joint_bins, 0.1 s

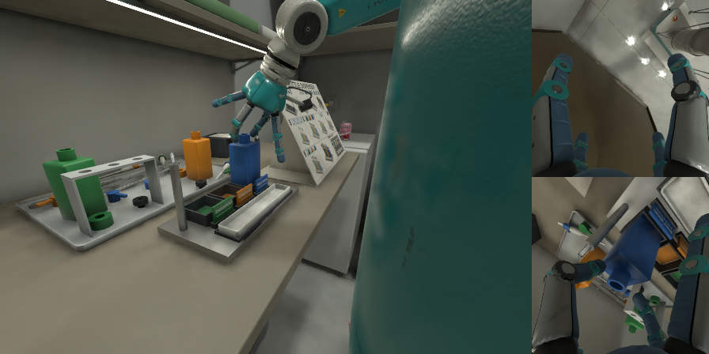R joints 48 116 -58 133 -103 43 135, 392 -453 142, 53 0 -85, -2 100 -1, 49, tips 0 -31 123, 94 0 111, 0 31 123, -96 0 109. L joints 85 96 -58 114 -66 103 -48, 358 397 277, 0 0 -100, 0 -100 0, 126, tips 0 73 123, 73 0 123, 0 -73 123, -73 0 123. Torso joints 474. Base. Head -60 20. Camera 123 -80 218, 47 -81 -35, -86 -51 0

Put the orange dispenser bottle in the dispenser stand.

132 122 133 116 140 137 115 100 128 128 128 128 128 128 128 128 128 128 128 128 128 127 128 128 128 128 128 255 128 128 128 128 128 128 128 128 128 128 128 128 128 128 128 128 128 128
